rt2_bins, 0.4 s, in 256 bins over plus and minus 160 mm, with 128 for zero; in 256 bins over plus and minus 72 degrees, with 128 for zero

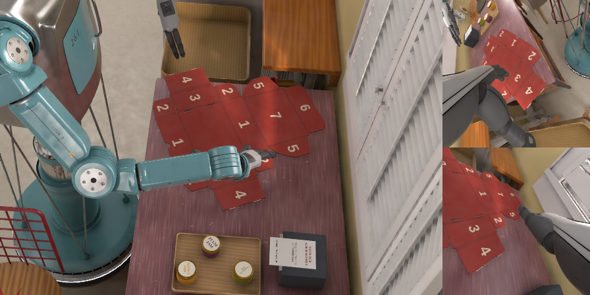R 557 -191 906, 0 0 -100, 61 79 0, 28, tips 55 104 74, 26 140 101, 4 153 102. L 299 290 914, 9 31 -95, -41 87 25, 96, tips 15 36 106, 21 -130 107, 4 -130 108. Base. Camera 513 -1057 2224, -1 59 -81, 99 11 6

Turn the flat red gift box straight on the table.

0 127 128 117 128 128 128 181 128 128 128 128 128 128 128 128 128 128 128 118 128 128 128 0 128 128 128 128 128 128 128 128 128 128 128 128
